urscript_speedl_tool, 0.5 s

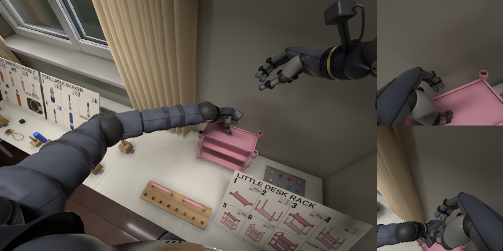R 191 278 351, -58 81 11, 18 0 98, 24, tips 15 27 124, 24 66 125, 6 66 125, -10 40 66, -21 39 59. L 191 599 439, 39 91 -14, -42 4 -90, 48, tips 17 -14 124, 24 -77 125, 7 -77 125, -10 -40 66, -22 -39 60. Base. Camera 847, 0 80 60, 100 0 0

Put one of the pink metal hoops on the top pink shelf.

speedl(in_tool([-0.001, 0.000, 0.000, 0.00, 0.00, 0.00]), a=5) # right
rq_move(192) # right
set_thumb([0.000, 0.000, 0.000]) # right
set_index([0.000, 0.000, 0.000]) # right
set_middle([0.000, 0.000, 0.000]) # right
set_ring([0.000, 0.000, 0.000]) # right
set_little([0.000, 0.000, 0.000]) # right
speedl(in_tool([-0.036, 0.099, -0.088, -0.11, -0.05, -0.04]), a=5) # left
rq_move(189) # left
set_thumb([0.002, -0.011, -0.001]) # left
set_index([0.000, 0.011, 0.000]) # left
set_middle([0.000, 0.013, -0.002]) # left
set_ring([0.000, 0.000, -0.002]) # left
set_little([0.002, 0.000, -0.002]) # left
set_base([0.000, 0.000, -0.003])
